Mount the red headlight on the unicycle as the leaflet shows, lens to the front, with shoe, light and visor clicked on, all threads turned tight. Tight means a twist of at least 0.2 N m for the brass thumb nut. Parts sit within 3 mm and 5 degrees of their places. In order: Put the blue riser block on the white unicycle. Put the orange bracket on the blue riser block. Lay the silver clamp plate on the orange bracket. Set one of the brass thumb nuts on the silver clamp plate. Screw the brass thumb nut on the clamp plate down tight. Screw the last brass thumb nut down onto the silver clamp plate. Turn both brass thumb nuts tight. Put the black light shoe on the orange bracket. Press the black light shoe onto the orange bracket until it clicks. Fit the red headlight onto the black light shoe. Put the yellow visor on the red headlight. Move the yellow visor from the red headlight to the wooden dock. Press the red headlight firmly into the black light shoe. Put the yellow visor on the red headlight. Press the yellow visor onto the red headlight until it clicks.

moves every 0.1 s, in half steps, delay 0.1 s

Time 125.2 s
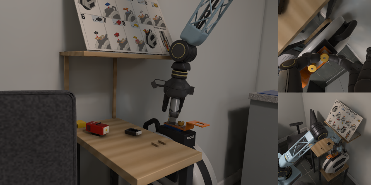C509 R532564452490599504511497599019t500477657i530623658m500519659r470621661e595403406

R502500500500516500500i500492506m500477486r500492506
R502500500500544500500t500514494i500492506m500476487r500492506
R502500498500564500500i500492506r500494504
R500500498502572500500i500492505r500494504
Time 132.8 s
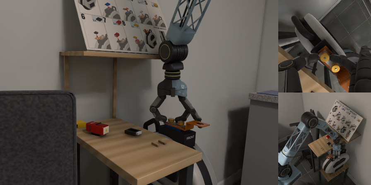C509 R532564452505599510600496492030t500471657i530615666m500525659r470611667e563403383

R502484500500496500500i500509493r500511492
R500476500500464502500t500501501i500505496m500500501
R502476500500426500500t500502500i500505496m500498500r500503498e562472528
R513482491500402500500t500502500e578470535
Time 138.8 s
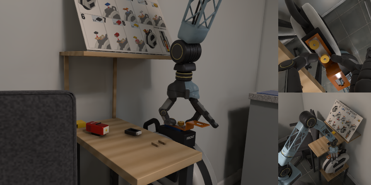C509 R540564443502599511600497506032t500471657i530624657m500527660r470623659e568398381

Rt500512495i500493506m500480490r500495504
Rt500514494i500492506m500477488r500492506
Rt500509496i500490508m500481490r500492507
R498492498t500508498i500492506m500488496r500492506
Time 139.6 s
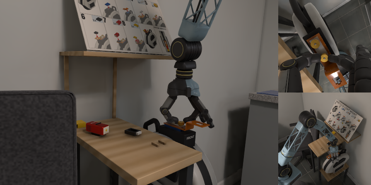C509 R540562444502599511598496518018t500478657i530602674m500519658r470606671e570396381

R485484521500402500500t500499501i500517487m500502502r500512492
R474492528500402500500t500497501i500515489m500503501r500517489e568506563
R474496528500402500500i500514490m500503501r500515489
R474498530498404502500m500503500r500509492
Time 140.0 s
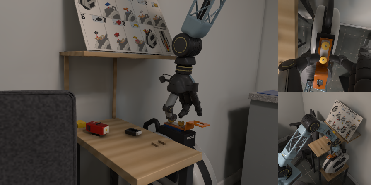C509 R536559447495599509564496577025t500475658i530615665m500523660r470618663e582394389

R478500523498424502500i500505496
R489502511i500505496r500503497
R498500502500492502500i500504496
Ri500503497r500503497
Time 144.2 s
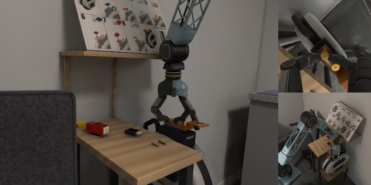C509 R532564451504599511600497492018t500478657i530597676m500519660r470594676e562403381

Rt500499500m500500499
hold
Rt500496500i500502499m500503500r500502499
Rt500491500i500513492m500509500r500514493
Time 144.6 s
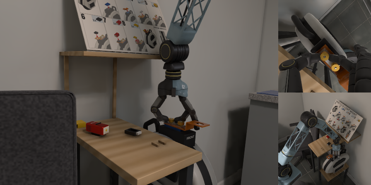C509 R532564451504599510600497492021t500476657i530597676m500520660r470594676e562403382

Rt500490501i500517490m500511500r500520489
Rt500495501i500516490m500510500
Rt500499501i500515489r500514490
Rt500501500i500510491r500511491
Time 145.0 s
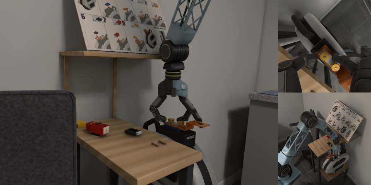C509 R532564451504599510600497492040t500468658i530615665m500531659r470613666e562403382

R500498498i500507494m500501501r500509493
R498482498m500500501
R496464494500498500500t500497500i500502498m500502500r500503498
R489452485502488500500t500495500i500501499
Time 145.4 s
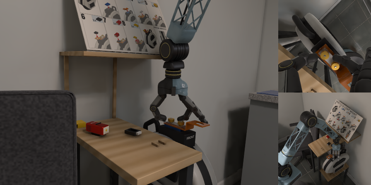C509 R532562451504599510600497492041t500469657i530624658m500533660r470624658e562402381

R476456472504474500500m500501500
R445468456504454502500
R416482438504438502500
R399496427502430502500
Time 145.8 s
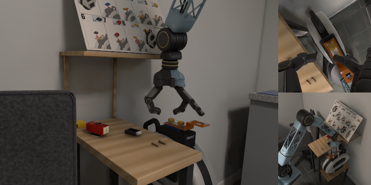C509 R524554444500599513599498515046t500464657i530625657m500534660r470625657e565396375

R397506423502430502500e496502494
R406510430502438504500e496506504
R420510437500446504500
R437508452500460504500
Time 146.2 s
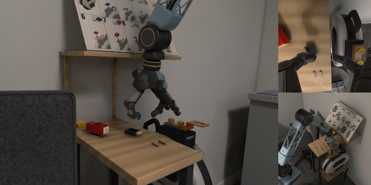C509 R504555430493599513581498559047t500464657i530625657m500534660r470625657e564396372

R458506469500474504500
R479502485500486502500
hold
hold
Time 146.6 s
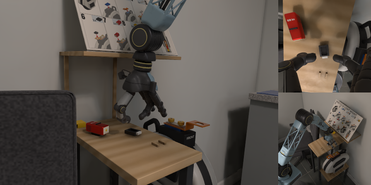C509 R496556424489599511569499572047t500464657i530625657m500534660r470625657e562397373

hold
hold
R498516502500502502500
R496532502
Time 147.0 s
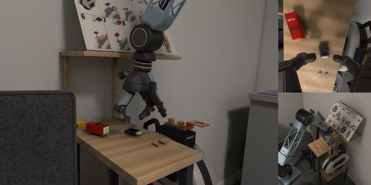C509 R496556424489599511570500572047t500464657i530625657m500534660r470625657e562397373

R496538504
R496532502
R498528502
R498526502
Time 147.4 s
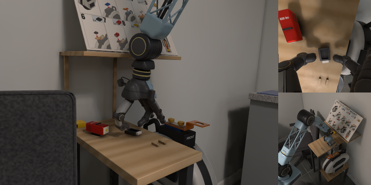C509 R495563424489599511570500571047t500464657i530625657m500534660r470625657e559401375

R498516504
R500504502
hold
Rm500498500
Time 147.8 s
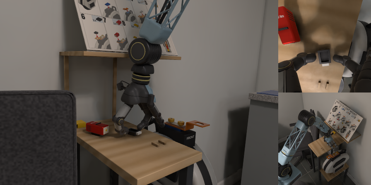C509 R495566425488599511570500571047t500464657i530625657m500534660r470625657e557404376

Rt500504501m500495500
Rt500507501m500492500
Rt500510500m500490500
Rt500505500m500495500
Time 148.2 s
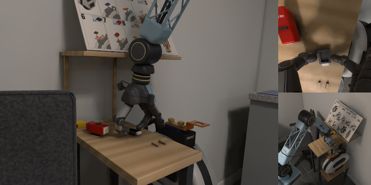C509 R495566425488599511570500571036t500468658i530625657m500528660r470625657e558403376

Rt500503500m500495500
Rt500502498i500497502m500493497r500498501
Rt500506496i500493506m500486493r500495505
Rt500510494i500493506m500481490r500493506
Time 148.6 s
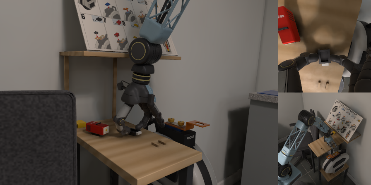C509 R495566425488599511570500571030t500471658i530623658m500524660r470623658e558403376

Ri500492506m500483491r500492506
Rt500513494i500492506m500481491r500492506
Ri500492505r500492506
Ri500492505r500492505
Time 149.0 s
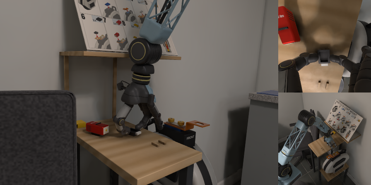C509 R495566425488599511570500571030t500471658i530613666m500524659r470614666e558403376

R500496500i500492505r500492505
R500482500i500492505r500492505
R502466500498498500500i500492505r500492505
R510460503500482500500i500491504r500493504
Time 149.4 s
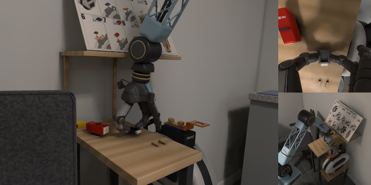C509 R495564425488599511570500571030t500470658i530603672m500523659r470604672e558403376

R520464505500462500500
R528474504500444500500t500514493i500495502
R538480507498436500500e580486565
R542486509498432500500
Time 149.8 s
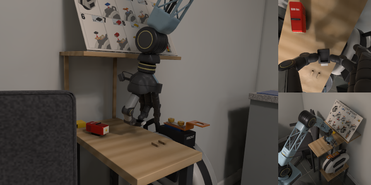C509 R499557425486599508546500589030t500471658i530595675m500524659r470599675e567398380

R546486509498430502500
R546488507498430502500
R547488509498430500500
R549490509498428500500
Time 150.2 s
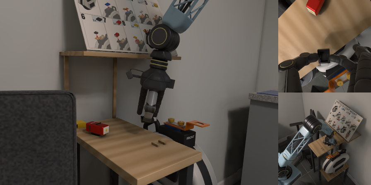C509 R508554426483599499498501600030t500471658i530595676m500524660r470599675e584396393

R553492510498426498500
R555492510498424498500e577518555
R553492510498422498500
R555490510496422498500
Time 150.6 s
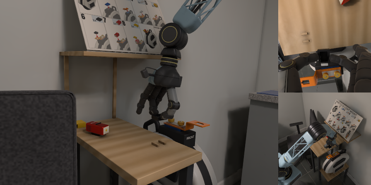C509 R519552428487599491447501585030t500471658i530595676m500524660r470599675e599398403

R555490510498422498500
R555492510498422498500
R553494510498422498500
R553494510498422498500e548518527
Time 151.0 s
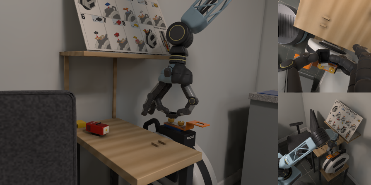C509 R530550430495599484410502544030t500471658i530594676m500524660r470599675e612402410

R554496508500422498500e544518525
R556498508500422498500
R554502506500422498500m500482492r500498500
R552506505500424498500
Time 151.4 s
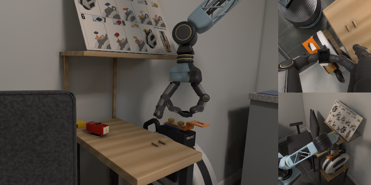C509 R542549432504599484401503489030t500471658i530594676m500524660r470598675e621405415

R546510507500434498500r500498501
R536512504500450498500
R518508503500472498500
hold
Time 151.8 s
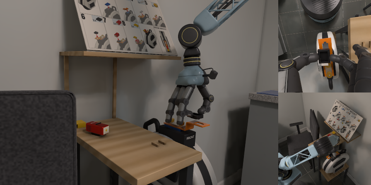C509 R551552433511599488414503449029t500471658i530594676m500524660r470596676e627407417

hold
hold
R505504484t500515492m500478489e504498498
R510508471502500502500t500518490m500473485e508494495
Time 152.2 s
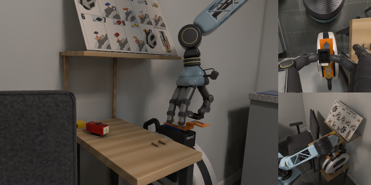C509 R551552433512599488415504448029t500471658i530594676m500524660r470596676e626407417

R510510469t500519490m500472485r500499500e506492494
R505508478t500519490e502494496
R503510488t500518490m500474486
R500510496t500517491m500475487
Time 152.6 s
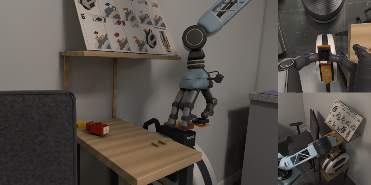C509 R552553427511599489415503447027t500472658i530594676m500523660r470595676e627406416

R500514498t500516492m500477488
R500520498t500514493m500477488
R502524498498500502500t500514494
R502530498m500476487
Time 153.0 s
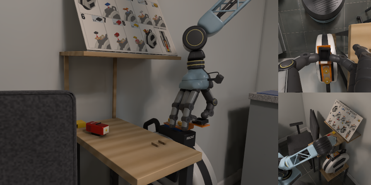C509 R552554427511599489415504448028t500472657i530594676m500523660r470595676e627406416

R502534500t500517493m500473485
R502538500t500520491m500469483
Rt500522490
R504526498
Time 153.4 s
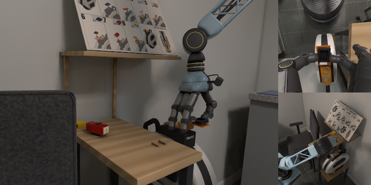C509 R552556427510599489415503447029t500471657i530594676m500523656r470595676e627407417

R502510498m500469485
R500500498
R500494498
R500492498t500521491m500467483
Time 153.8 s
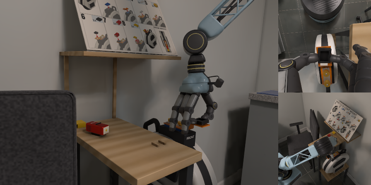C509 R552557427510599489415502448029t500472656i530594676m500524658r470595676e627407418

R500492500
Rm500466480
hold
hold
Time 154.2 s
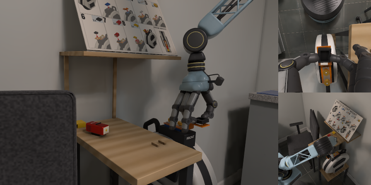C509 R552555427510599488415502447028t500472657i530594676m500524660r470595676e627407417

R500498500t500519491m500468481
R500496500
hold
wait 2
R496492504500498502500
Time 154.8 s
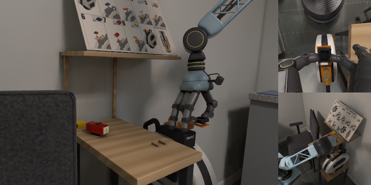C509 R552555427510599488415502447029t500472657i530594676m500524660r470595676e627406417

R491486509502496504500
R487488517501492510500
R484496523503490512500
R482500525503488514500
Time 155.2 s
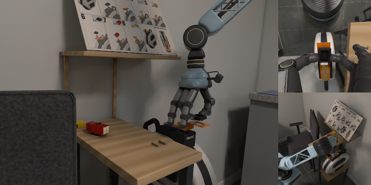C509 R550553429506599489417499444029t500472657i530594676m500524660r470595676e629406417

R483498521503490512500
R491498513501494508500
hold
hold
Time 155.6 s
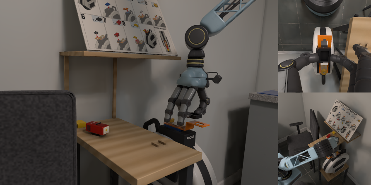C509 R548553433500600491421494439029t500472657i530594676m500524660r470595676e632407418

R498500498
hold
hold
R509504487
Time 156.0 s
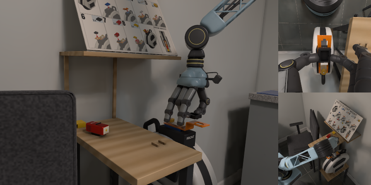C509 R547553433500600491421494439029t500472657i530594676m500524660r470595676e632407418

R518508475500500502500
R520510473e514496497
R517510481e512500501
R509512491e504504502
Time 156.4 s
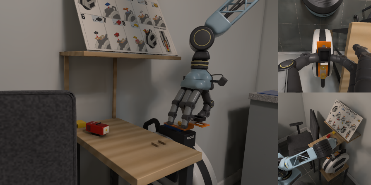C509 R550554429499600491421494439029t500472657i530594676m500524660r470595676e634406417

R502510496498500500500e498504504
R500506500e498504504
R500502502e498502502
R500502498e500502500
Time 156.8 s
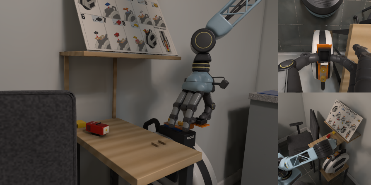C509 R551556428499600491421493439029t500472657i530594676m500524660r470595676e634407418

R500500496
R502500498t500519492m500468480
R502500502
R500506502
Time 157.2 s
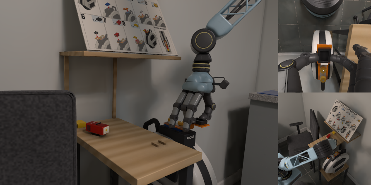C509 R551556428499600491421493439029t500472658i530594676m500524659r470595676e634407417

R500512502
R500516500
R500522500t500520492m500466479
R500526500
